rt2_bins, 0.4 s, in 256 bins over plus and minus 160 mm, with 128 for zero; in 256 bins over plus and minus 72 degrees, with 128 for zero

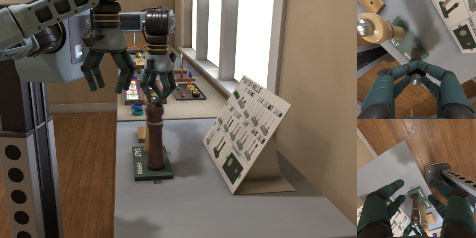R 314 -361 342, 0 0 -100, -98 21 0, 48, tips 18 -32 131, 19 32 131, -19 32 131, -19 -32 131. L 386 -96 246, 0 0 -100, 90 -44 0, 0, tips 19 8 127, 19 -4 125, -19 -18 131, -19 16 131. Base. Camera 572 -1211 542, -10 95 -31, 99 11 1

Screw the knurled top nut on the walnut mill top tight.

0 128 128 128 128 128 128 145 128 128 128 128 128 128 128 128 128 128 128 128 130 126 128 128 128 111 255 128 120 124 128 139 122 128 138 122 128 118 121 128 128 128
